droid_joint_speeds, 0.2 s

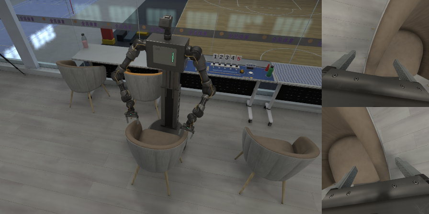R joints 28 37 -92 74 -8 -27 99, 385 -264 704, 32 17 -93, 3 -99 -17, 110. L joints 1 30 -34 72 -24 -32 59, 384 301 706, 31 -16 -94, -2 -99 17, 110. Torso joints 944. Base. Camera 1705 507 2269, -70 -24 -67, -32 95 0

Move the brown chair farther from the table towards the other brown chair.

[-0.09, -0.43, 0.04, -0.87, 0.08, 0.44, -0.14, 0.00, 0.30, -0.33, -0.12, -0.96, 0.19, 0.51, -0.35, 0.00, 0.000, 0.000, 0.000, 0.00]
